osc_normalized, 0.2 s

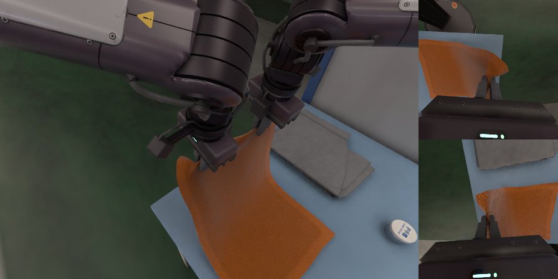R 479 -120 221, 12 9 -99, -78 -61 -15, 6. L 379 13 222, 11 9 -99, 79 59 14, 7. Base. Head 0 49. Camera 133 -1 578, 66 0 -75, 0 -100 0

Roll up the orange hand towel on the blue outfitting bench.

[-0.013, -0.001, 0.096, 0.015, -0.018, -0.081, 0.87, 0.036, 0.033, 0.092, 0.017, -0.024, -0.075, 0.86, 0.000, 0.000, 0.000, 0.000, 0.000]
